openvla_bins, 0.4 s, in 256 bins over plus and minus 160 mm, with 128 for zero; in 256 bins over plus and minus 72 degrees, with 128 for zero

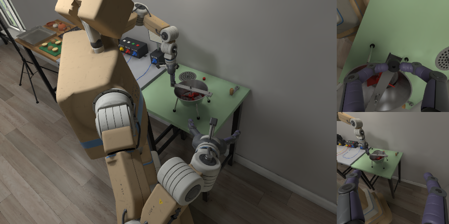R 141 49 757, 27 -36 89, 95 22 -20, 126, tips 0 -74 146, 0 74 147. L 30 -171 1440, 11 70 70, 6 -71 70, 20, tips 0 20 130, 0 -16 131. Base. Camera 1046, -10 -70 -70

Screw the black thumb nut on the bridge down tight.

128 128 128 128 128 128 255 128 128 128 128 128 128 127 127 129 137 186 186 10 128 128 128 128 128 128 128 128 128
